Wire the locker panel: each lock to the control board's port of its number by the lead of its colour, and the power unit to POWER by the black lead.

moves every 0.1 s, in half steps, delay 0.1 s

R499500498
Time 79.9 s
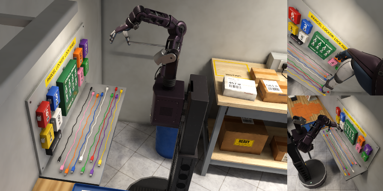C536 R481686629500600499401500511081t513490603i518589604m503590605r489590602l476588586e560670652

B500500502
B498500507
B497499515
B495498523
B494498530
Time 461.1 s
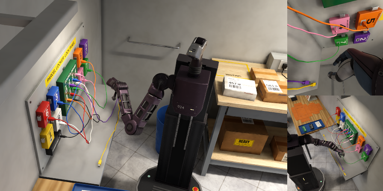C536 R470787663512573567415473545012t513522604i513557605m505536562r492534556l482533550e513793574

R525544548503470475500
R525546548503470475500
R523546545503472475500
R522548538502476477500
R516548530503482482500
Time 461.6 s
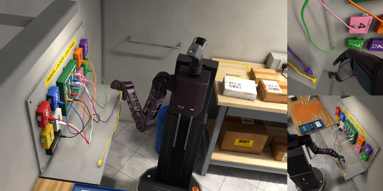C536 R476799675511568572402494520012t513522604i513557605m505536562r492534556l482533550e529800594

R513546520503486489500
R508538509501492494500
R504528502
R499516498
R500508496
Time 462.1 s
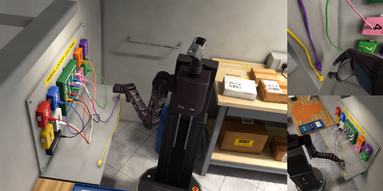C536 R479809680510567574401501512012t513522604i513557605m505536562r492534556l482533550e535801597

hold
hold
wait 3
R500498496
hold
hold
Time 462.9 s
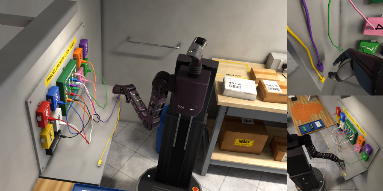C536 R478810679510567574401501512012t513522604i513557605m505536562r492534556l482533550e535801596

hold
R501510502
R502520503498500501500e498500497
R503530505497500502500
R501536506498502504500
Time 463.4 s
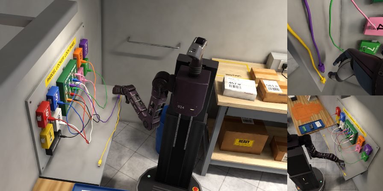C536 R478813680509567573401501512012t513522604i513557605m505536562r492534556l482533550e535801596

R503536505
R502530503
R501522502
R502514499
R501506497
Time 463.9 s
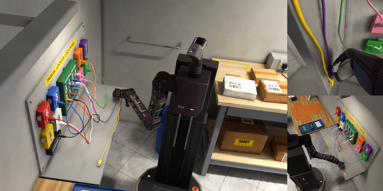C536 R479821681509568573401500513012t513522604i513557605m505536562r492534556l482533550e536801596

R501502497
Ri500500501
Rt501504501i500497501
Rt501504500i500496500
Rt501505500i500494500
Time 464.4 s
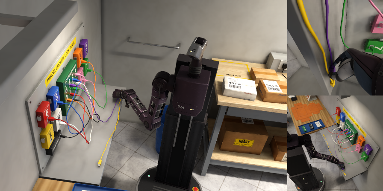C536 R479821681509568573401500513010t511523605i513555606m505536562r492534556l482533550e536801596

Rt501506500i500494500
Ri500495500
Rt502506500i501494500
Rt502503499i501496499
Rt502509497i501491497m500500499r500500499l500500499
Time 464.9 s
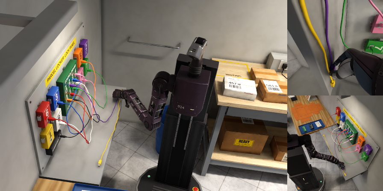C536 R479821681509568573401500513003t511527605i513549606m505536562r492534556l482533550e536801596

Rt503515496i502486495m500500497r500500497l500500498
Rl501500498
Rm500500497r500500498l501500498
R502494499m500500497r500500498l501501498
R502486499r500500498
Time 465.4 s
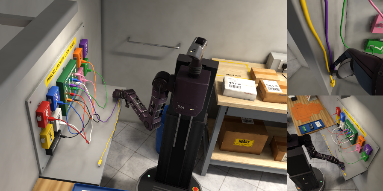C536 R479821681509568573401500513002t511528605i513548606m505537558r492534552l483533547e536801596

R501474497
R501464497m500500497r500500498l500500498
R502458499
R502460499e488498507
R502468499m500500498r500501498l500500498e489498505
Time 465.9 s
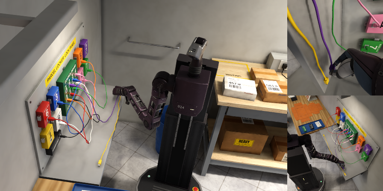C536 R478813681509568573401500512002t511528605i513548606m505537555r492534550l482534545e535801597

R501480497e492498503
R501488497e495500503
Rm500501499r500501499l500501500e497500502
hold
hold
R502496499
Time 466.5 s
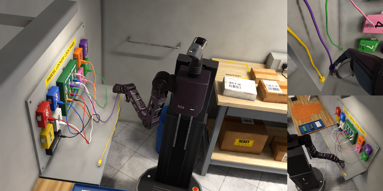C536 R478810681509568573401500512002t511528605i513548606m505538553r492535548l482535543e534801598

R502488499e498488501
R502476499e500476500
R501466497e499464498
R502456496e498458501
R501444497e498456504
